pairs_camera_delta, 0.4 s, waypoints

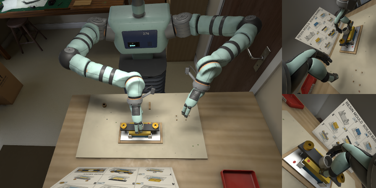R -7 140 770, 7 61 79, -3 79 -61, 43, tips 13 12 104, 20 67 105, 5 68 105. L 204 68 742, 7 58 81, 53 -71 47, 36, tips 12 -15 105, 20 -64 105, 6 -64 105. Base. Camera 1683, -7 -59 -81

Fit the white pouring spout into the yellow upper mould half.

R: position x=-5 y=-10 z=-13 rotation rx=+0.0 ry=-0.3 rz=-0.4 grip=+1 thumb thumb_x=+0 thumb_y=-1 thumb_z=+0 index index_x=+0 index_y=+1 index_z=+0 middle middle_x=+0 middle_y=+1 middle_z=+0 | L: position x=+0 y=+0 z=+0 rotation rx=+0.0 ry=+0.1 rz=+0.0 thumb thumb_x=+0 thumb_y=+0 thumb_z=+0 index index_x=+0 index_y=-1 index_z=+0 middle middle_x=+0 middle_y=-1 middle_z=+0 | base forward=+0 left=+0 turn_left=+0.0
